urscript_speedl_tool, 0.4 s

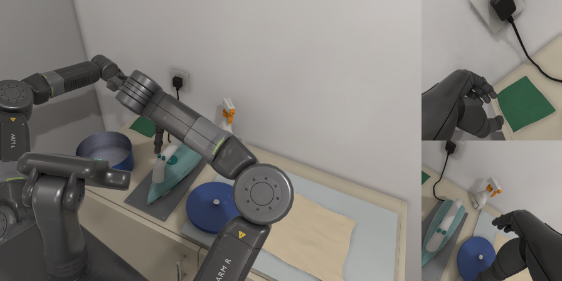R -76 539 597, 0 100 0, 58 0 81, 96, tips 15 -12 123, 21 106 124, 4 106 125, -13 107 122, -28 104 102. L -269 723 996, 0 100 -1, -50 -1 -87, 32, tips 15 -23 124, 21 -70 125, 4 -70 125, -12 -71 122, -27 -73 109. Camera 836, 3 68 74, 100 -4 0

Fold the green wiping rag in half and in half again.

speedl(in_tool([0.000, -0.001, 0.000, 0.00, 0.00, 0.00]), a=5) # right
rq_move(0) # right
set_thumb([0.000, 0.000, 0.000]) # right
set_index([0.000, 0.000, 0.000]) # right
set_middle([0.000, 0.000, 0.000]) # right
set_ring([0.000, 0.000, 0.000]) # right
set_little([0.000, 0.000, 0.000]) # right
speedl(in_tool([0.001, -0.007, 0.004, 0.00, 0.01, -0.02]), a=5) # left
rq_move(172) # left
set_thumb([0.000, 0.000, 0.000]) # left
set_index([0.000, 0.000, 0.000]) # left
set_middle([0.000, 0.000, 0.000]) # left
set_ring([0.000, 0.000, 0.000]) # left
set_little([0.000, 0.000, 0.000]) # left
